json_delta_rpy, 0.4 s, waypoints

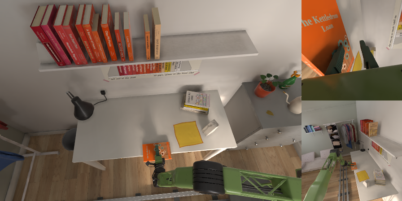R 1001 -86 817, 34 -88 -33, 12 -31 94, 44. Base. Camera 941 227 2093, 15 -48 -87, -96 -27 -2

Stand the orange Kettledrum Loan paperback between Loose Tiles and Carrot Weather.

{"arm": {"position": {"x": -15.9, "y": 41.0, "z": 11.0}, "rotation": {"roll": -2.3, "pitch": -1.0, "yaw": 0.1}}}
